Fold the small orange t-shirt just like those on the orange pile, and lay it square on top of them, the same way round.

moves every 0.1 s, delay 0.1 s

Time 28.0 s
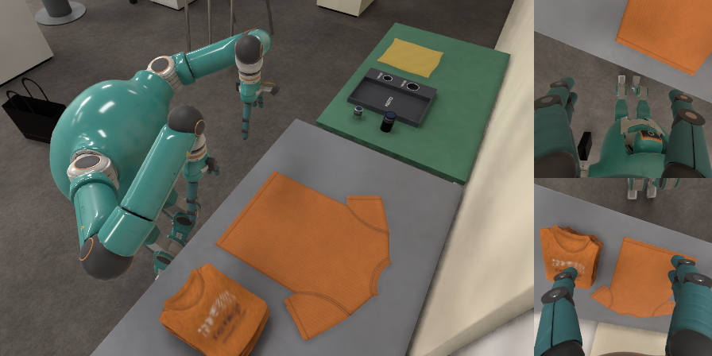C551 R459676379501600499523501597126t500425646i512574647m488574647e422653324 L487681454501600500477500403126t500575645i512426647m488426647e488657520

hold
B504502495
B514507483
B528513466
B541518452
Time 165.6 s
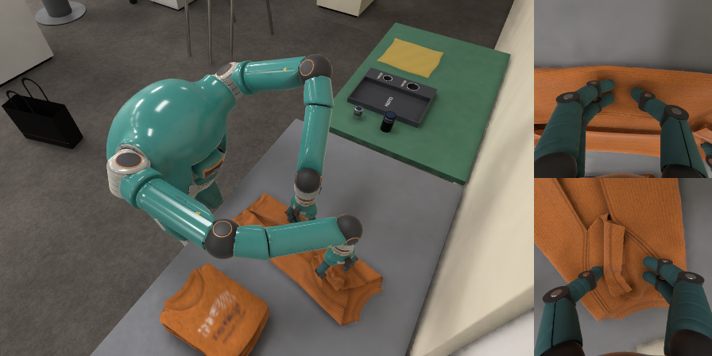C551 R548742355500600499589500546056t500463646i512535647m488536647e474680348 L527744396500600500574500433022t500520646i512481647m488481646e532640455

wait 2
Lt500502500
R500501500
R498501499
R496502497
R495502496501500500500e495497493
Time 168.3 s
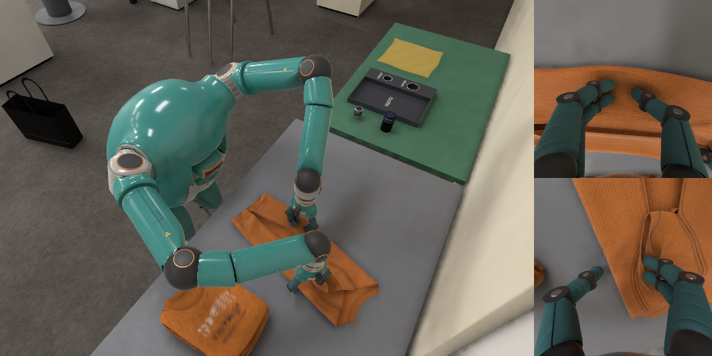C551 R527741344500600500588500548056t500463646i512536647m488536647e455678329 L527744396500600500574500433022t500520645i512481647m488481646e532641455

R494493498501497500500
R495492498500497500500
R495493498500497501500
R497496499 Li500499501
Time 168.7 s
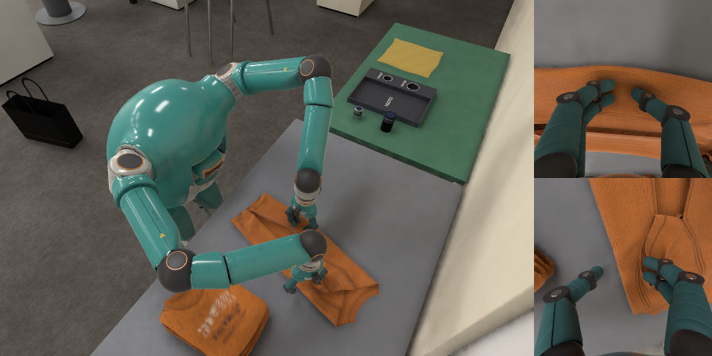C551 R525739343500600500586499551056t500463646i512536647m488536647e452677327 L527744396500600500574500433022t500520645i512481647m488481647e532641455

Lt500501501
hold
hold
R499497501500497499500 L500500500
R497494502500495499500t500504499i500497499m500497499e496493498 L500497501
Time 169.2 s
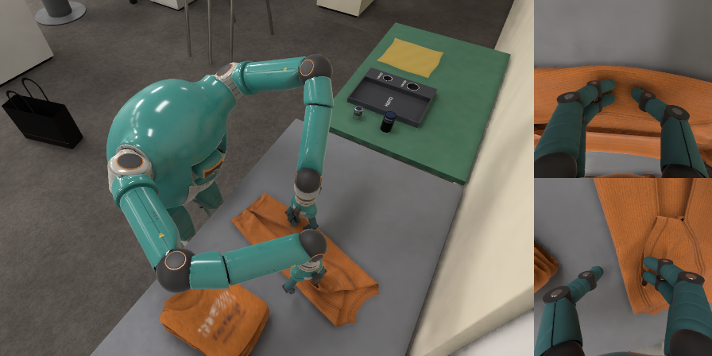C551 R524738343500600501585500553056t500463646i512536647m488536647e452676327 L527744396500600500574500433022t500520646i512481647m488481647e532641455

R496491502500493499500t500502500i500498500m500498500 L500495501
R495491503500493499500t500504500i500496500m500497500 L500493500
R494491504501492500500t500499500i500499500m500499500 L500492500i500500499
R494491505501491500500t500499500 L499491501t500499499
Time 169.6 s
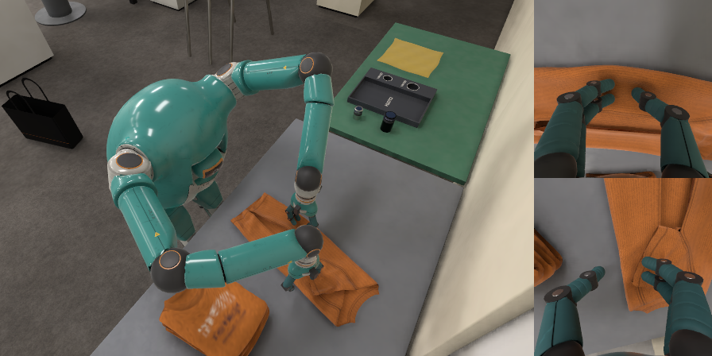C551 R522734345501600501579499561050t500466645i512533647m488534647e450674326 L527742396500600500574500433023t500521646i512480647m488481647e532639456

R493491506501490499500i500501500 L499492502i500501499
R492492506501490499500 L499492502
R491494507501489499500 L499493502
R490496508500488499500 L498495502t500502500i500499500m500499500
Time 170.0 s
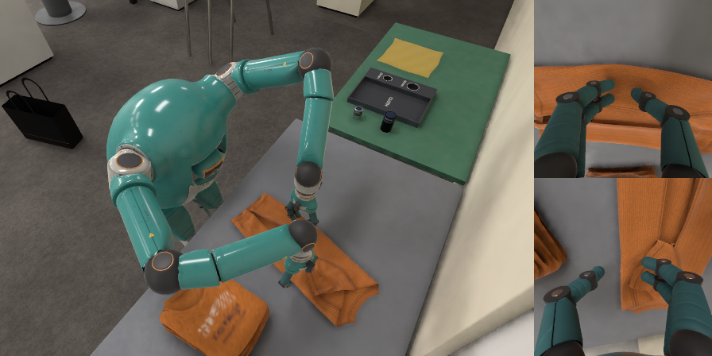C551 R519730347502600502569497572052t500465645i512533647m488534646e447672324 L527738397500600500574500433022t500520645i512481646m488481647e532637458

R488498509500487499500 L497496503
R487498511500485499500 L496495505499500500500t500503500i500497500m500498500
R486499513501484499500 L495495507498501500500i500498500m500498500
R485499515501483499500 L493496510t500502500i500497500m500497500e504496513
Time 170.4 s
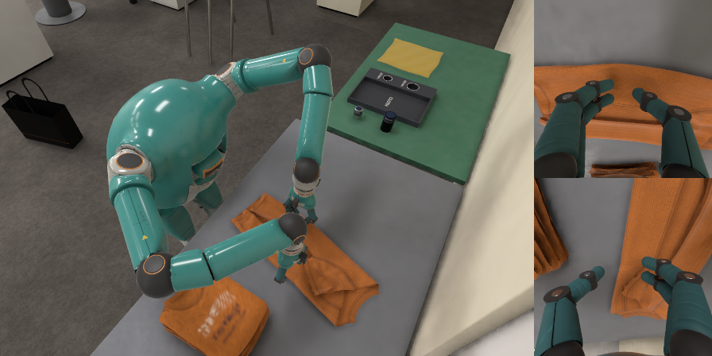C551 R515729351503600503555496584052t500465645i512534647m488534646e443672322 L526737398500600499574500433025t500522645i512480646m488480647e531635460

R484499516500483499500e492496497 L491496511499500500500e507500514
R483499518500483499500 L490496512499500500500t500502500i500497500m500497500e507500515
R482499520500482499500 L489496513498500500500t500502500i500498500
R481500521500482499500 L487497514t500503500i500497500m500497500
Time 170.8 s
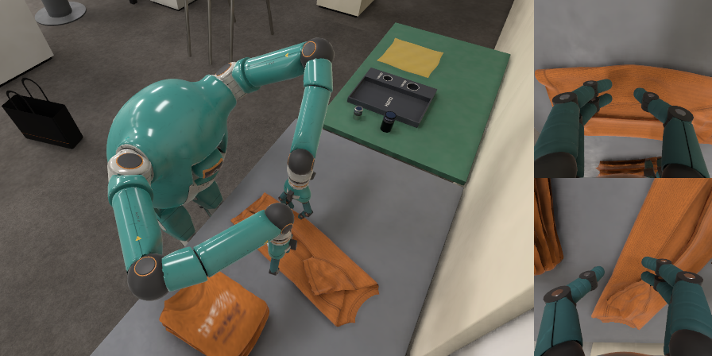C551 R507729359504600504529495596052t500465645i512534647m488534646e440671321 L521735404500600497573498432031t500524645i512477646m488477647e533634465

R481499521501482499500 L487497514499501501500i500498500e503497513
R482500522501482499500 L487498513499501501500t500503500i500497500m500497500e507502514
R483500522500482499500 L487498513498500500500i500498500e505501512
R483499522500482499500 L487498512498500500500t500503500i500498500m500498500e501497509
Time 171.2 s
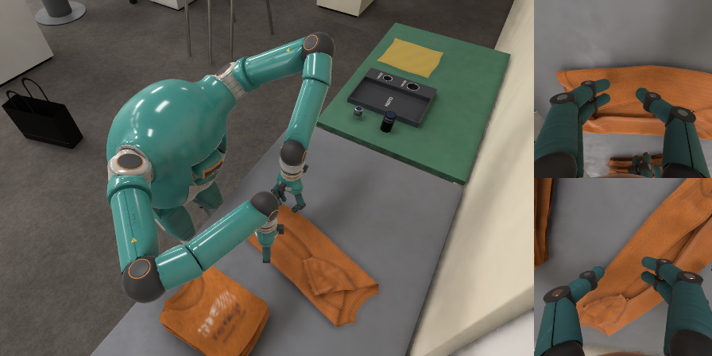C551 R499729368505600505502495600052t500465645i512534647m488534646e437671320 L516733409500600494573496432037t500527645i512474647m488474647e535633471

R483500521501482499500 L488499510e500497506
R484500520501482499500 L489500508t500502500i500498500m500498500e502500505
R486501519500483499500 L490500507500500501500i500498500e501500503
R487502518500484499500 L490502507t500502500i500497500m500497500
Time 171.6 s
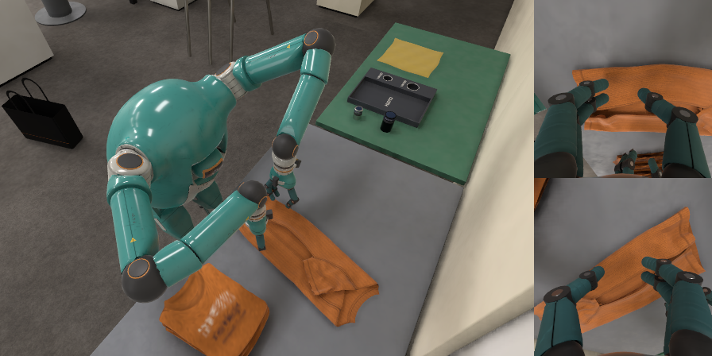C551 R492728377505600507475495597052t500465645i512534647m488534646e437671320 L510733413499600493573496432041t500530645i512472647m488472647e535632474

R488502518499486499500 L491502506i500498500
R489504517499487500500 L491503505t500502500i500498500
R490506517499487500500 L491502505501500501500
R491507516500488500500 L492503505t500502500i500498500m500498500
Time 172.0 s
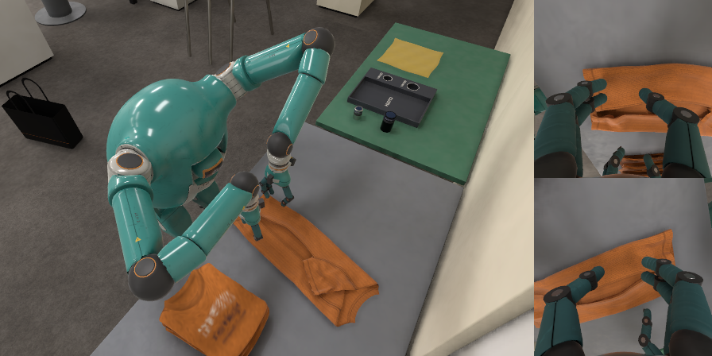C551 R488730385505600506455497589052t500465645i512534647m488534646e440671321 L507734416499600493573496432045t500532645i512470647m488470647e535631474

R491508515500488500500 L493503504
R492508514499489500500 L493504504500500501500t500502500i500498500
R493508514499490499500 L493504503
R493507513500490499500 L494504503m500498500
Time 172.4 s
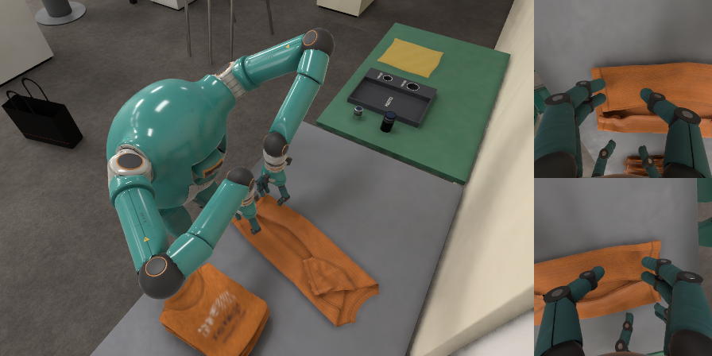C551 R484733391504600506441498580052t500465645i512534647m488534646e444674323 L503735418497600493573497432049t500533645i512468647m488468647e534631473

R494507512500491500500e509501505 L494503503t500501500i500499500
R495507511499492500500 L494503502501501501500t500501500i500499500
R495506511499492499500 L495503502
R496505509500493500500 L496503501t500501500i500499500
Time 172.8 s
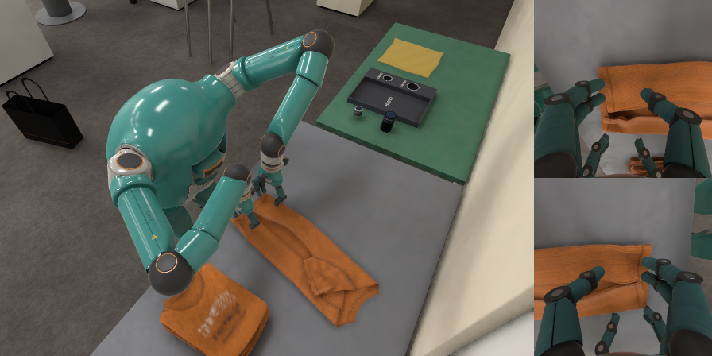C551 R481736396504600505431499572052t500465645i512534647m488534646e448675325 L501737419496600494573499431051t500534645i512467647m488467647e534631471

R498503505 L498502501
R499501501500499500500
hold
hold
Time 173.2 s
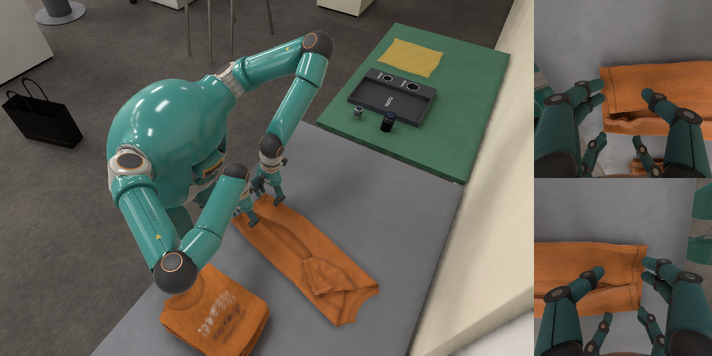C551 R481737398504600506427499568052t500465645i512534647m488534646e450676326 L500738419496600494572499431051t500535645i512466647m488466647e534632470

R501502500 L500502499
R501505500 L501504499
R501508500 L501506499501499500500
R502508499 L501507499
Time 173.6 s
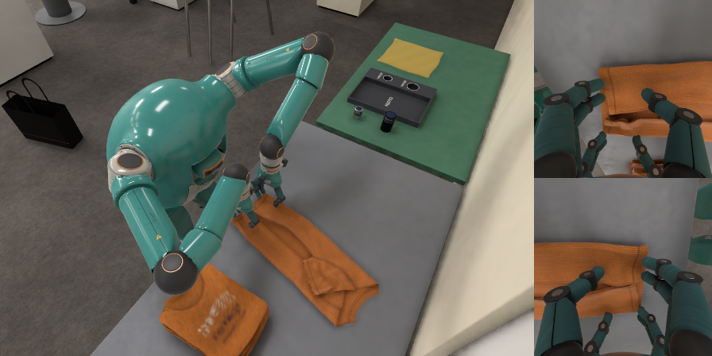C551 R481739398504600505427499568052t500465645i512534647m488534646e450677326 L500739419496600494573499431052t500535645i512466647m488466647e534632470

R502509499499500501500 L502508499501500500500
R502509500 L502508499
R502507500 L502507499501500500500
R502506500 L501505499
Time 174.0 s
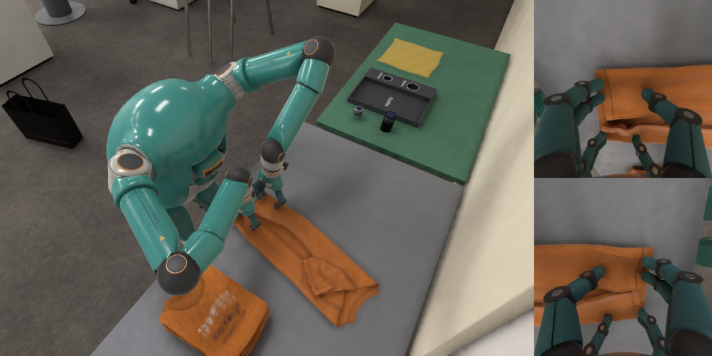C551 R482742398503600505427499568052t500465645i512534647m488534646e451679326 L501742419496600496573500432052t500535645i512466647m488466647e535635468

hold
R500501500 L500501500
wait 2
R500501500 L500501500
R500502500 L500502500
